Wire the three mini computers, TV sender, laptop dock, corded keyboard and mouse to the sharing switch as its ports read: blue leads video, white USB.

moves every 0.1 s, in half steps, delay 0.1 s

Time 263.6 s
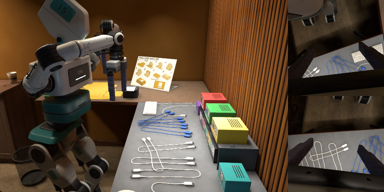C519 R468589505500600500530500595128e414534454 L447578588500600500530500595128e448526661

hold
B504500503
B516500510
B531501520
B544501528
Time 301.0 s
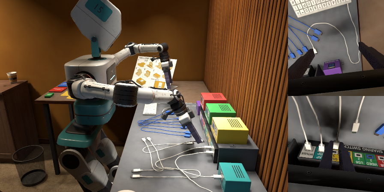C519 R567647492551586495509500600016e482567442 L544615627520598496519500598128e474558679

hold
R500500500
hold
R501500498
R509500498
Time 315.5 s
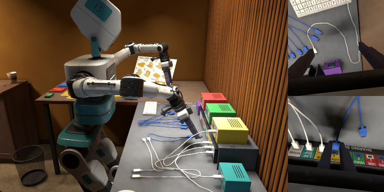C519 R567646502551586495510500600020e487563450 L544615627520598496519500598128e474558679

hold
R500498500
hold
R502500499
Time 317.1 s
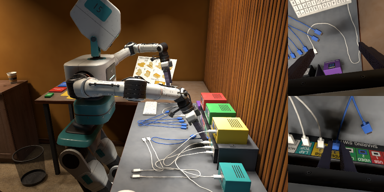C519 R575648502550586496509500600020e491566455 L544615627521598496519500598128e474558679

hold
R517496496500500494500
R511496499501500496500
R504498499e500494500
R500500500501500498510
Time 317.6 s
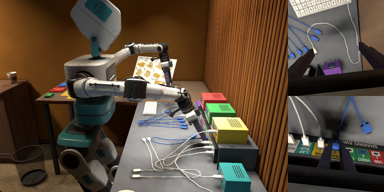C519 R575648502550586496509500600020e491566455 L544615627520598496519500598128e474558679

hold
hold
hold
hold
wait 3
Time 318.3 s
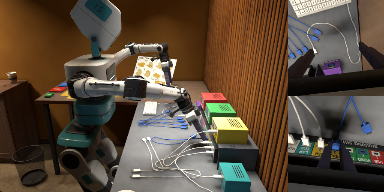C519 R575648502551586496509500600020e490565454 L544615627520598496519500598128e474558679

hold
hold
R485482500500498500500
R472466505500494500500
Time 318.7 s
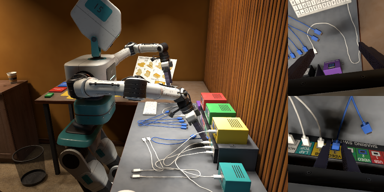C519 R575647502551586496509500600030e490565454 L544615627520598496519500598128e474558679

R464466520500476500500
R464476536499454502500
R468488543499442502500e480496474
R476498545500436500500e485504479
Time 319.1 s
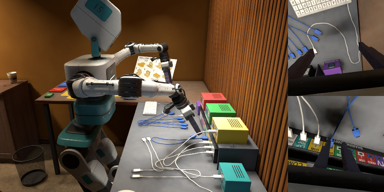C519 R567641507550586508484500599030e486562448 L544615627520598496519500598128e474558679

R480506546500434500500e493512488
R482510545499438502500
R487518534500452500500
R491528520500468500500
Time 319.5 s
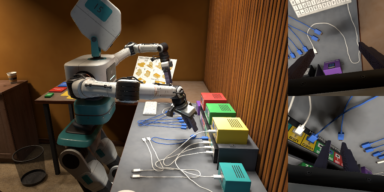C519 R563642516541587529442500581030e484564445 L544615627520598496519500598128e474558679

R496520509500484500500
hold
hold
hold
R507516506500502500500
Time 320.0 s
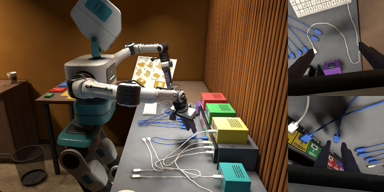C519 R562645518538586533434500575030e484567445 L544615627520598496519500598128e474558679

R513532514500504500500
R514538516
R512536511498502499500
R507532504498502499500e511506515
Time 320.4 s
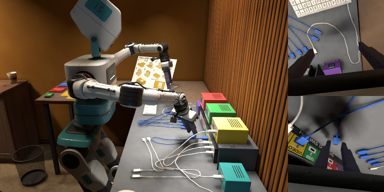C519 R564651521538586533435500576030e487570449 L544615627520598496519500598128e474558679

R501526502e508506510
R500512500
hold
hold
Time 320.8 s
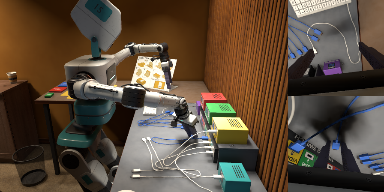C519 R565656521538587532436501576030e488572451 L544615627520598496519500598128e474558679

R500502500500500500470
hold
hold
hold
hold
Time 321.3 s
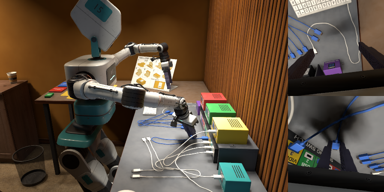C519 R565656522538587532435500576020e488572451 L544615627520598496519500598128e474558679

hold
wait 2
R502480499
R502456499
R500430500
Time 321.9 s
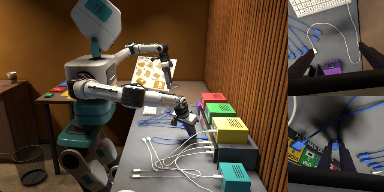C519 R565653521539587532436501577020e488572450 L544615627520598496519500598128e474558679

R500416500
R499408498499502502500e491454496
R499410489499508502500e486450492
R495424457500524500500e471454476
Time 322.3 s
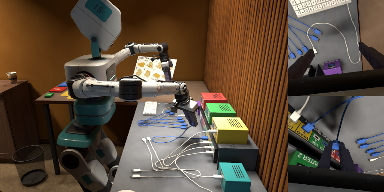C519 R565635521539587531437501578020e486564448 L544615627520598496519500598128e474558679

R489440423502542499500e455460459
R486450401502554499500
R486458395500558500500
R486462395498560499500
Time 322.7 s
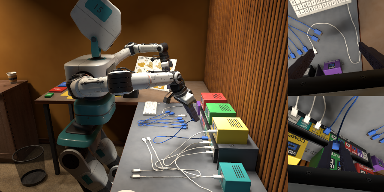C519 R563622503548586518466500594020e478555441 L544615627520598496519500598128e474558679

R489464398501558498500e464476478
R502480414501548498500e480482491
R517498436500536500500
R530514464498520501500
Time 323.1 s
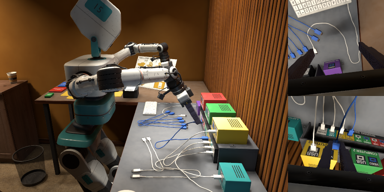C519 R562616483552585498504500600020e470550436 L544615627520598496519500598128e474558679

R535520486
R523512498
R508504500
hold
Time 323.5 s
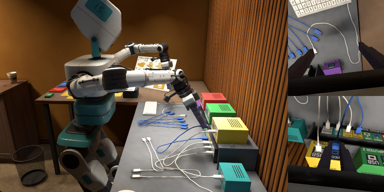C519 R567619480551586494510501600020e474551438 L544615627520598496519500598128e474558679

R500500500
R502500501
R508498500502500499500
R514498502
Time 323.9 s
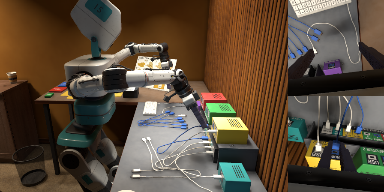C519 R568619480551586495510500600020e474552439 L544615627520598496519500598128e474558679

R516500500502498501500
R515500500
R513498497
R513498497
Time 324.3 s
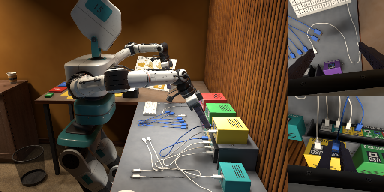C519 R571619480551586496509499600020e475552440 L544615627520598496519500598128e474558679

R517496498499500498500
R523496498499500496500
R528494497500500494500
R532494496500500492500
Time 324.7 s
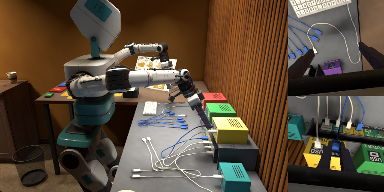C519 R572619480550587496509500600020e477553441 L544615627521598496519500598128e474558679

hold
R528494497
hold
hold
R515494498500500494500
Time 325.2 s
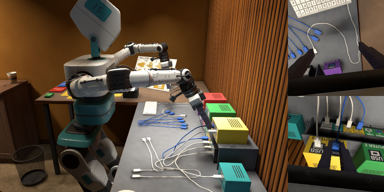C519 R573619480550587496509499600020e477553442 L544615627521598496519500598128e474558679

R509496498
R504498501501500496500
R500500500501500498510
hold
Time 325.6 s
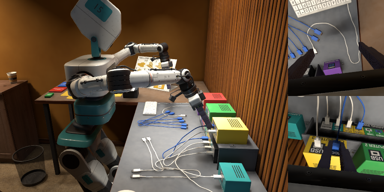C519 R573619480550586496509499600020e477553441 L544615627520598496519500598128e474558679

hold
hold
R498500499
hold
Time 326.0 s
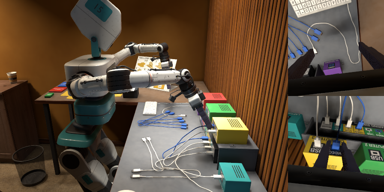C519 R573619480551586496509499600030e477553441 L544615627520598496519500598128e474558679

hold
hold
R487484503e489486495
R471468501500496500500e477480486
R453464496500478500500e454492463
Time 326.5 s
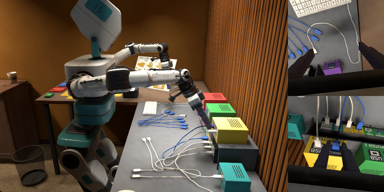C519 R572618480551586496509499600030e476552440 L544615627520598496519500598128e474558679

R443474489499458502500e439508449
R442488483499444502500e434524445
R447502482500438500500e436532450
R449508483500436500500
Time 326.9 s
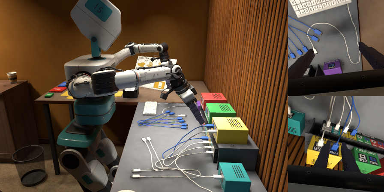C519 R561612478550586510482500598030e464553430 L544615627520598496519500598128e474558679

R447508480499434502500
R447510480499434502500
R449510481500434500500
R449510481500434500500
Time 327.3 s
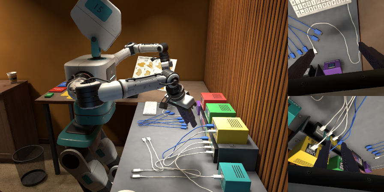C519 R549614473539586532438499578030e453561423 L544615627520598496519500598128e474558679

R449512481500436500500
R449516481498436499500e502504501
R448516478498434499500
R447516480498434499500
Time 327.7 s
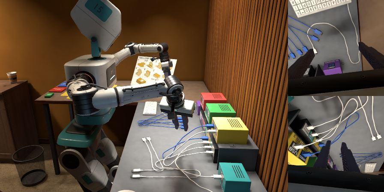C519 R538617469520586547408499540030e451564422 L544615627520598496519500598128e474558679

R447520480499434502500
R450524479500436500500
R449524481500436500500
R447526480498434499500e518500509
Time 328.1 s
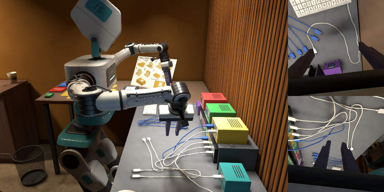C519 R527621464495586551400500491030e455566423 L544615627520598496519500598128e474558679

R448528478498434499500
R448530478498436499500
R448534478500436500500
R448534478500436500500
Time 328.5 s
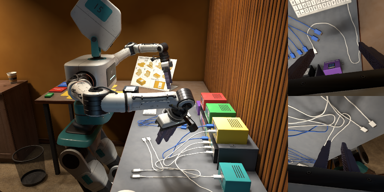C519 R515627460472586542416500445030e459567425 L544615627520598496519500598128e474558679

R448534478500436500500e504506501 L500500500
R448536478500436500500e502502501
R450536479500436500500
R450534479500436500500
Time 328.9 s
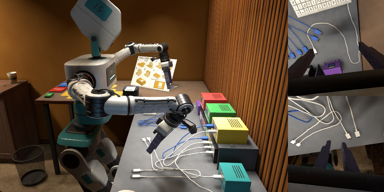C519 R503634455456586524452500412030e460569425 L544615627520598496519500598128e474558679

R452534479500440500500
R465538485500456500500
R481538493500476500500
R492524498500490500500
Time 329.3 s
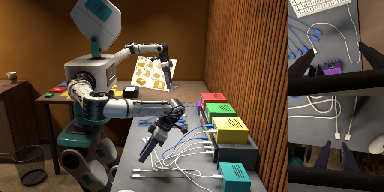C519 R494642450450586504493500400030e458571424 L544615627520598496519500598128e474558679

R498508499
hold
hold
hold
R494516500500494500500
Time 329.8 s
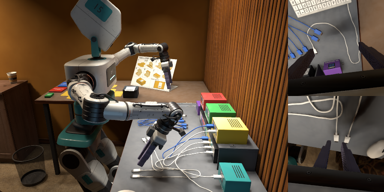C519 R493645450450586501498500400030e458572424 L544615627520598496519500598128e474558679

R487530501500486500500
R485538502500484500500e496506499
R487538503501488498500e500506500
R494532500e502504501
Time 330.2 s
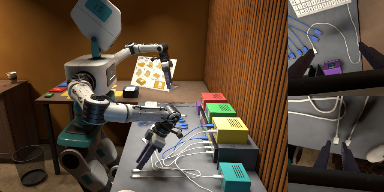C519 R491651450450586497506500400030e458573424 L544615627520598496519500598128e474558679

R498526499500498500500
R500514500
hold
R500500500
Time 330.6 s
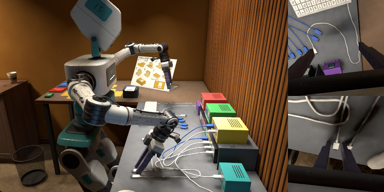C519 R490656450450586496509500400030e458575424 L544615627520598496519500598128e474558679

R500500500500500500470
hold
hold
hold
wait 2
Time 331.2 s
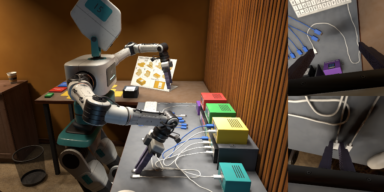C519 R490656450450587496508500400016e458575424 L544615627520598496519500598128e474558679

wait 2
R500478500
R503456503500504500500
R515438514500520500500
R529430524500536500500
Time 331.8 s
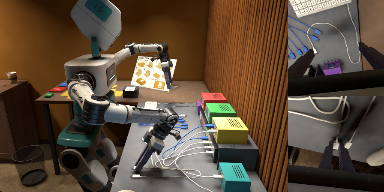C519 R490652451450587496507500400016e457573424 L544615627520598496519500598128e474558679

R541434533500550500500
R547442541500560500500
R550446544501566502500e513484507
R553448543502566501500e511478507
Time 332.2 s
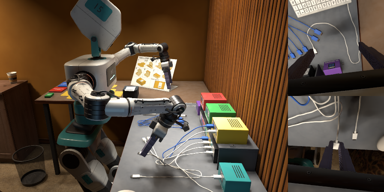C519 R498637458452587514472500404016e459570425 L544615627520598496519500598128e474558679

R553448543500566500500
R552448545500566500500
R552450545500564500500
R553456543502564501500
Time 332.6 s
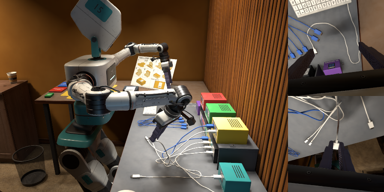C519 R509626468465586536429500430016e460566426 L544615627520598496519500598128e474558679

R553462543502566501500
R553468543500566500500e483486494
R553474543500566500500e481486493
R553482543502566501500e483492494
